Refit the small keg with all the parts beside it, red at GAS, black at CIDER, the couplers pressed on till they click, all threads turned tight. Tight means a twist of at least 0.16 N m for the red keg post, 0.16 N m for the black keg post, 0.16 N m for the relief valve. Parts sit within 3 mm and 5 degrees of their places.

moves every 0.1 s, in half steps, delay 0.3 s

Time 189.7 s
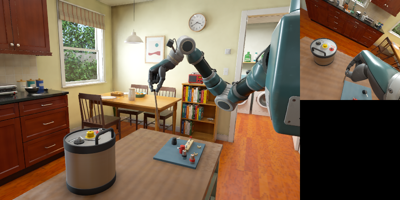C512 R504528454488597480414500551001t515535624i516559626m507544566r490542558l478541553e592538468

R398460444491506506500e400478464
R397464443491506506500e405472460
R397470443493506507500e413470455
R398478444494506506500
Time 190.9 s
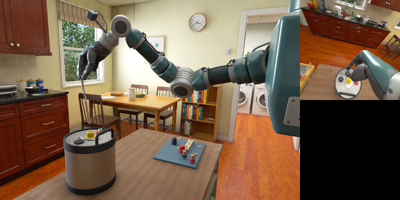C512 R440516420477592468420501560001t515535624i516559626m507544566r490542558l478541553e536520444

R487528490
R493518493
R497510493
R500504496
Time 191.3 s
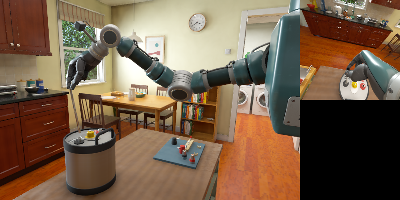C512 R433524417475591467421501561001t515535624i516559626m507544566r490542558l478541553e533522438

hold
hold
hold
hold
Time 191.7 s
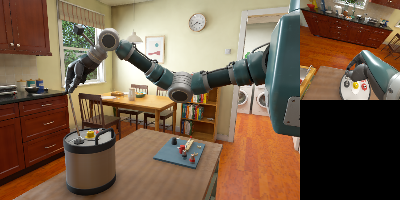C512 R432526416475591467421500561001t515535624i516559626m507544566r490542558l478541553e533524437

hold
R503500495
hold
hold
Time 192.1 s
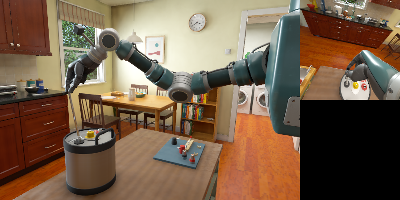C512 R432526416475591467421500561001t515535624i516559626m507544566r490542558l478541553e533524437

hold
hold
hold
R502500497
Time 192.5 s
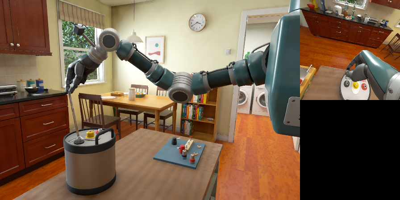C512 R432526416475591467421500561001t515535624i516559626m507544566r490542558l478541553e533524437

hold
R500502496
R500502496
R500502496
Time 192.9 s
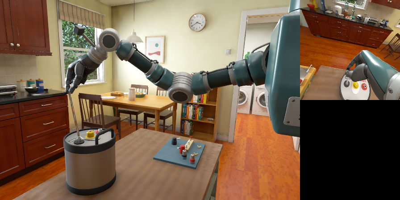C512 R432526416475591467421500561001t515535624i516559626m507544566r490542558l478541553e533524437

R502502497
R502502497
hold
hold
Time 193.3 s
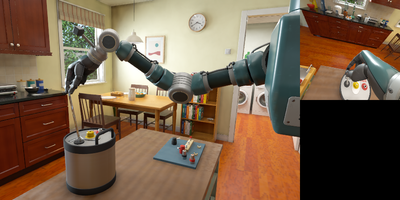C512 R432527416475591467421500561001t515535624i516559626m507544566r490542558l478541553e533524437

hold
hold
hold
R502500497
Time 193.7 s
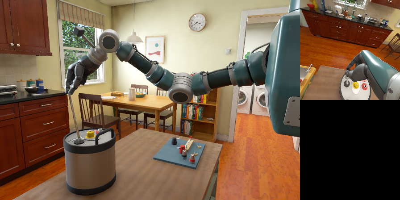C512 R432527416475591467421500561001t515535624i516559626m507544566r490542558l478541553e534525437

R501502498
R501502498
hold
R501500498
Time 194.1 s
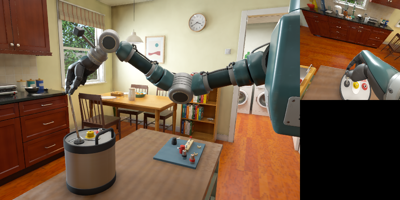C512 R432527416475591467421500561001t515535624i516559626m507544566r490542558l478541553e534525437

R501502498
R502504497
R502504497
R502504497
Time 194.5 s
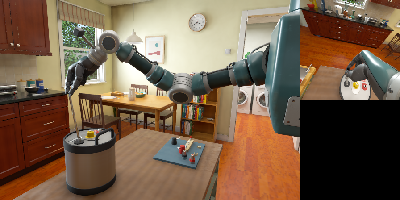C512 R432528416475591467421500561001t515535624i516559626m507544566r490542558l478541553e534525437

R502504497
R504504498
R503504499
hold
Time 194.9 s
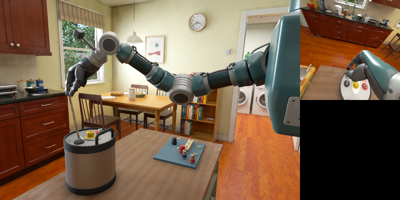C512 R432529416475591467421501561001t515535624i516559626m507544566r490542558l478541553e534526437

hold
R500498496
hold
R506500499
R515506507
R522514514
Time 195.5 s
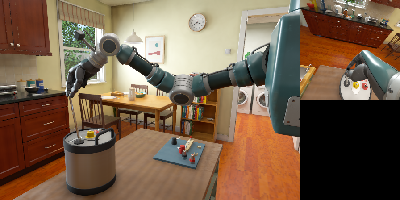C512 R432530417475591467421501561001t515535624i516559626m507544566r490542558l478541553e534526438

R524524518
R520536513
R511552505499500502500e524530510
R504572498494500506500e530542505
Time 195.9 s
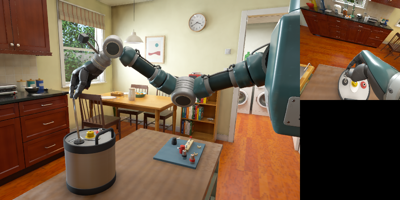C512 R435532419475591467421500561001t515535624i516559626m507544566r490542558l478541553e537528439

R503594499489500510500
R504600500488500509500
R504586500490500508500
R503566499494500506500
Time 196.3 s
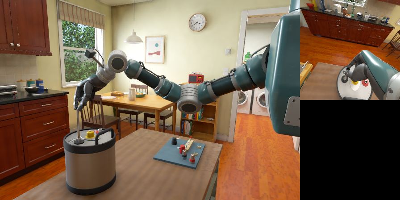C512 R437545420473589464421500561001t515535624i516559626m507544566r490542558l478541553e543536442

R501550498
R501538498499500502500t499506498
R501528498
R503520499
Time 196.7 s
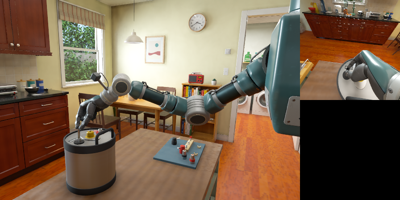C512 R437563421468585458421500561001t516535624i516559625m507544566r490542558l478541553e551547440

R501514498
R501510498
hold
hold
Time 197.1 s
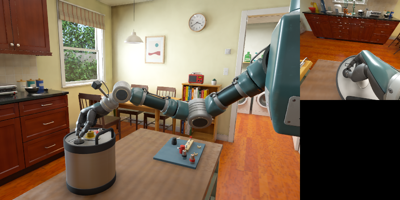C512 R437568421468585458421500561002t516535624i516558625m507544566r490542558l478541553e552550439

hold
Rt499503499i500497499
Rt499500500i500499500
R501498498500498500500t500499500i500501500
R501498498t500499500i500502500
R501498498500498500500t501498500i500503500
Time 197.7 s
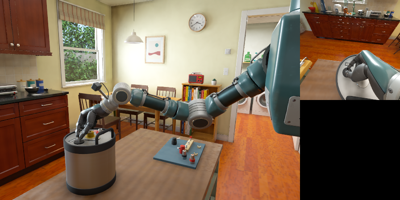C512 R437569421468585458421500561002t516534624i516558625m507544566r490542558l478541553e553551439

R502494497t500497500i499504500
R504480498t500495500i499505500m500500502r500499502l500499502
R507464504500504500500r500499505l500499504
R519448514501506498500i500503500r500499504e501482522
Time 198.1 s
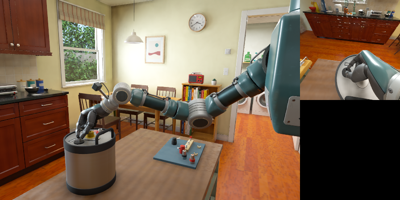C512 R437570421469585458420500560004t515533625i516560625m507544566r490542558l478541553e553550439

R534440528502508497500i500502500m499500502r500500504l500500503e510480532
R558448548503512495500t500497500i500503500r500500502e528486541
R577464562503514492500m500500502r500500502l501500502
R589482569504516490500m500500502r500500502
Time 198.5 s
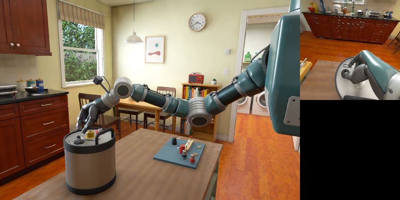C512 R439563423468585459421501562011t515528625i515565625m507544568r490541562l478540556e553548442

R592496571504518490500m500500502
R592508571505522489500m500500502r500499501l500499501
R595516571506524487500m500500502r500499501
R593520570506524487500m500500502e575496535
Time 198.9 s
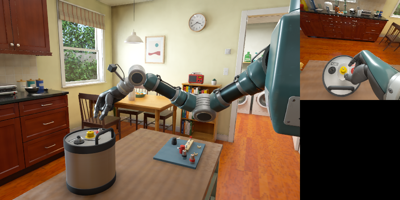C512 R454555436468588464428503570015t515526625i515567625m506544570r490541564l478540558e563547451

R593522570504526486500m500500502e576492533
R592526569504526486500m500500502e573492527
R589528569507528485500e572492521
R590530568507528485500e571488518
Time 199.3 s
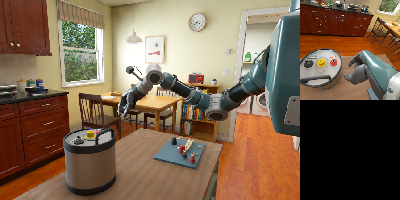C512 R475557453470591473442505581016t515525625i515568625m506544572r490540566l478539559e579547459

R588532567505528484500e569486517
R588534567504528486500
R587534568506528487500
R587536568507526485500
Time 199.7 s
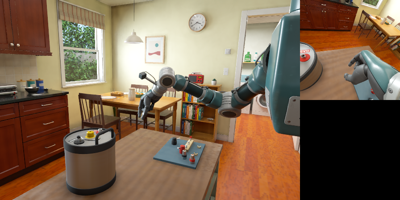C512 R495564469474595482461507592016t515525625i515568625m506544574r490540566l478539559e595545464

R586538566507526485500
R586540566506526487500
R586542566506526487500e555470506
R586544566505524489500
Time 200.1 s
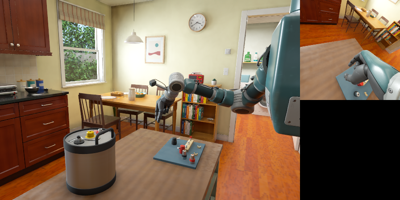C512 R514572485481598490481506598016t515525625i515568625m506544574r490540566l478539559e610542466

R585544567505522489500
R585546567504520490500
R585548564504518490500
R585552564504514493500
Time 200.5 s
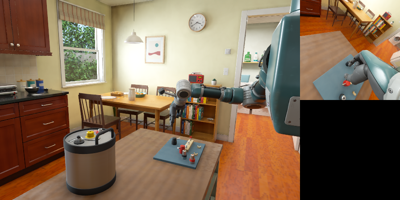C512 R534581500489599497501504600016t515525625i515568625m506544574r490540566l478539559e622536467

R581552562503510495500
R570550551
R551544539e515488498
R533540523
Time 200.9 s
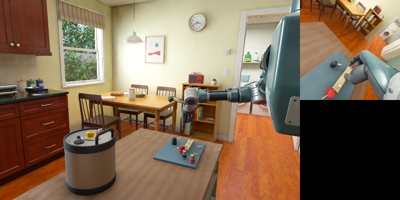C512 R552592516495600500514501599016t515525625i515568625m506544574r490540566l478539559e631531467

R519532512
R508518503
R501504498
hold
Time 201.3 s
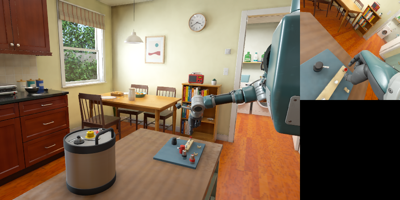C512 R564603525497600500517500599016t515525625i515568625m506544574r490540566l478539559e634528466

hold
hold
hold
hold
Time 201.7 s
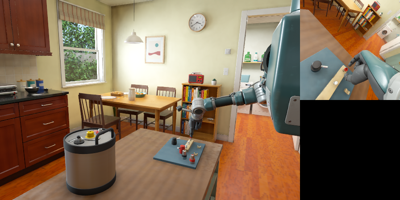C512 R565605526497600500517500599016t515525625i515568625m506544574r490540566l478539559e634530466

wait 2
R502510501
R503520507t500504500i500497500
R501520506t500506500i500495500
R502514501i500495500
Rt500505500i500495500
Rt500505500i501495500
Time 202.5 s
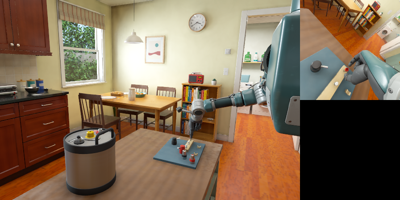C512 R565608527497600500516500599015t515526625i515567625m506544574r490540566l478539559e633532465

R501498498t500505500i501495500
Rt500505500i501494500
Rt500502499i500498499
Rt500506498i500494498m500500499r500500499
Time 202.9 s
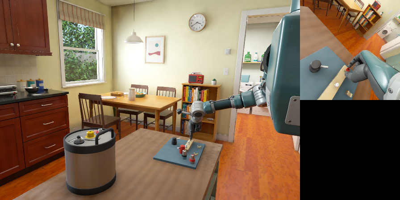C512 R565610527497600500516500599005t515533625i516561626m506544574r490540566l478539559e633533465

Rt501510496i501491496m500500497r500500497l501500497
R502494497
R502480497t501510497i502490497m500500497r500500497
R499462497m500500497r500500497l501501497
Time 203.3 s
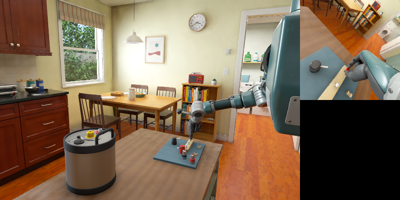C512 R565610527497600500516500599002t515534625i516559626m506544574r490540566l478539559e633533465

R492444490500496500500m500500497
R479432480500492500500m500500497r500500497
R456426465500486500500m500500497r500500497l500500498
R434426452500480500500
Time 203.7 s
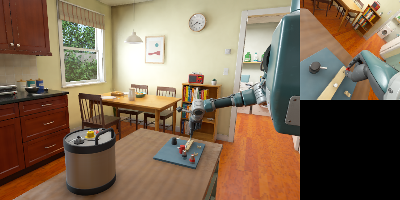C512 R565606527497600501517500599001t516536624i516558625m506544570r490540562l479539556e634531466

R421432441500474500500m500500497r500501497l500500498
R417442437500470500500
R415448436500468500500m500500497l500501499
R413452436500466500500
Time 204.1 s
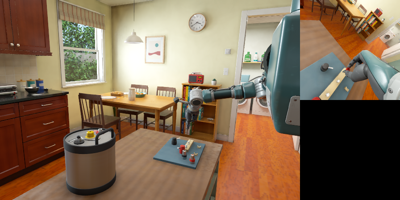C512 R556591521497600501506500600001t516536624i516558626m507544567r490540559l479540553e634525468

R413456436500464500500m500501498r499501499l500501499
R413458436500462500500
R411460435500462500500e443520505
R412464433500462500500r500502499l500501500
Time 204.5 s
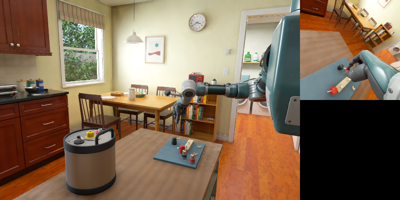C512 R537579507497600500483500598001t516536624i516558626m507544564r490541557l479541552e626530469

R413466436499462502500
R413466436499462502500
R412468433500462500500
R410470432500462500500
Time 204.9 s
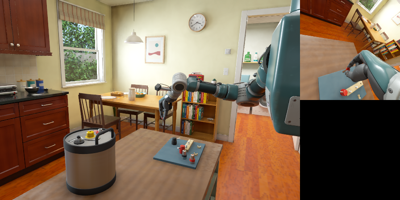C512 R517571494498600499455500589001t516536624i516558626m507545563r490542556l478541551e613535470

R407470433499464502500
R407470433499466502500
R408472431500468500500
R407476430500470500500
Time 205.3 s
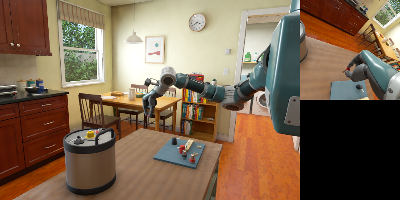C512 R498564480498600498431500573001t516536624i516558626m507545563r490543556l478542551e596539468

R405478429499472502500
R405480429501476503500
R408484431502482501500
R415490436500488500500e421480460
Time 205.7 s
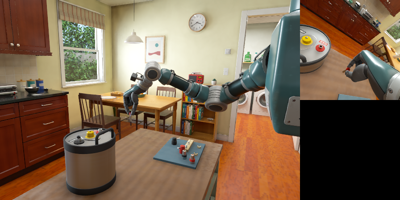C512 R477558465499600497416501554001t516536624i516558626m507545563r490543556l478542551e575539464

R431498448e438482466
R451506462
R474516477
R490522489
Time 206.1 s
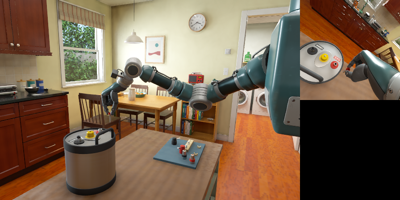C512 R456555451500600497409501541001t516536624i516558626m507545563r490543556l478542551e556536455

R499516494
hold
hold
hold
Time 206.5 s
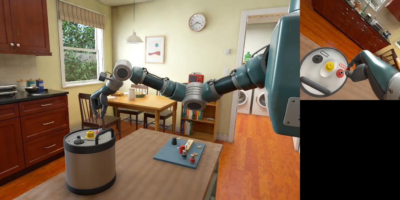C512 R449558446500600497409501540001t516536624i516558626m507545563r490543556l478542551e550535451

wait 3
R501500498
R503502499
R504504498
hold
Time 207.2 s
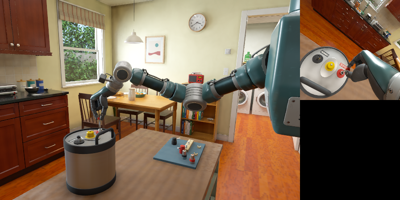C512 R449559446499600497409501541001t516536624i516558626m507545563r490543556l478542551e550536450

R502502497
R502504497
R502504497
R502504497
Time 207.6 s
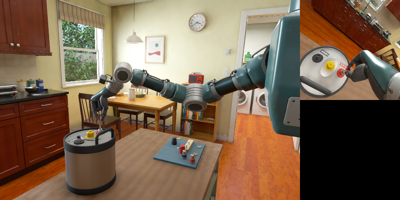C512 R449560446499600497409501541001t516536624i516558626m507545563r490543556l478542551e551536450

R502504497
R502504497
R502504497
R502506497
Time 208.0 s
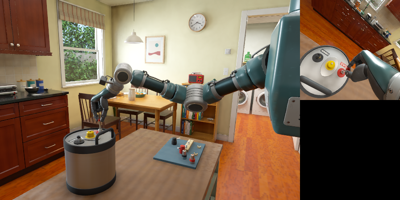C512 R449561446499600497409501541001t516536624i516558626m507545563r490543556l478542551e551537450

hold
hold
R499500497
hold
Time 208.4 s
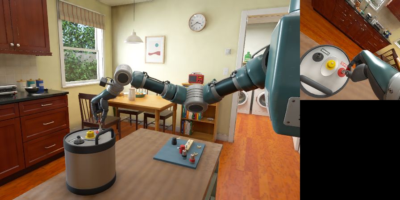C512 R450563446499600497409501541001t516536624i516558626m507545563r490543556l478542551e552537450

hold
R502508497
R505520496
R504524498
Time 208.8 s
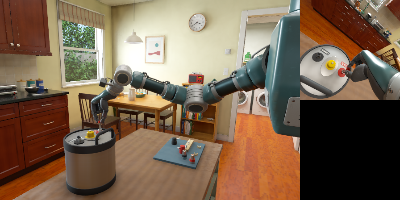C512 R449563446499600497409501541001t516536624i516558626m507545563r490543556l478542551e551537450

R502520497
R500518496
R500514496
R501506498
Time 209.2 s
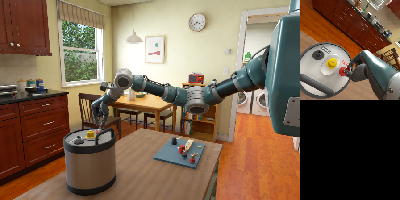C512 R450567446499600497409501541001t516536624i516558626m507545563r490543556l478542551e552539450

hold
hold
hold
Rt501505499i500495499
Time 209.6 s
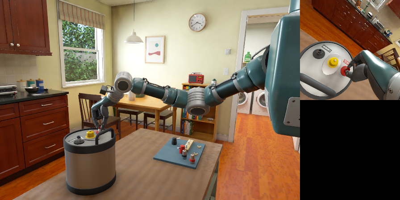C512 R450569446499600497409501540001t516535624i516558625m507545563r490543556l478542551e553540449

R501498498500498500500t499500500i500500501
Rt500499500i500501500
Rt500499500i500501500
R502498497502498501500t500498500i500502499
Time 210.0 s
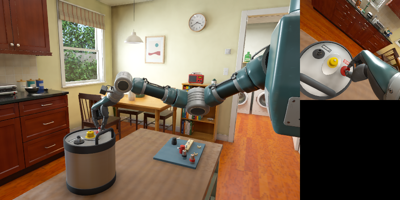C512 R450569446499600497408501540002t516535624i516559626m507545562r490543556l478542551e553540449

R502496497t500498499i500503499
R502482497500500500500t500495500i500505500m500499504r500498504l501498502
R502464497500504500500i499505500l500499503
R515464502499506502500m500499508r500498507l501498506
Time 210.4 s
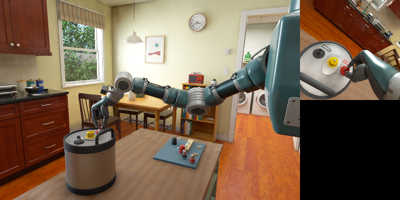C512 R450569446499600497408500539005t516533625i516560626m507545562r490543556l478542551e553540450

R533476511498508503500m500500505l500499504
R562494529496514507500m500500504r500500503
R590508542495522511500t500499500m500500502r500500502l500500502
R604520548493530515500m499500502r500500502
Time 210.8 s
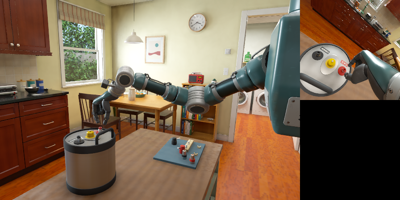C512 R452563447498600497409500542011t515528625i516566625m507544569r490541561l478540555e553539451

R607526548491534518500m499500502r500500502e620530530
R605532547491538518500m500500502r500500502l501500501e623524522
R602532544490540520500m500500502
R599534545490542520500
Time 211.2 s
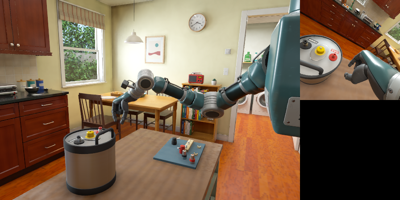C512 R471566456487599494419493558012t515528625i515566625m506544572r490541564l478540558e572545458

R597534544489544521500m500500501l500499501
R596536543489544521500
R596538543489544521500
R597540541489544521500e602498476
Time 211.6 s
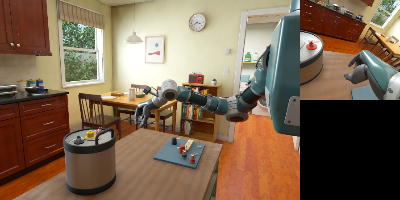C512 R492573467470595493442488581012t515528625i515566625m506544574r490541566l479540559e599550461

R597540541490544520500e596496470
R596542543490542520500e588500461
R596546543490542520500e583504450
R598548542490540520500e577506444
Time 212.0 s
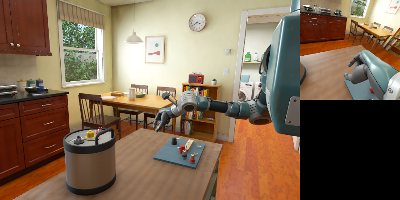C512 R513581477452588498474489596012t515528625i515566625m506544574r490541566l479539560e623551457

R600550543491538518500e571506438
R601554546493534515500e562506438
R596556546494528513500e553504441
R582554539497516508500e541498457
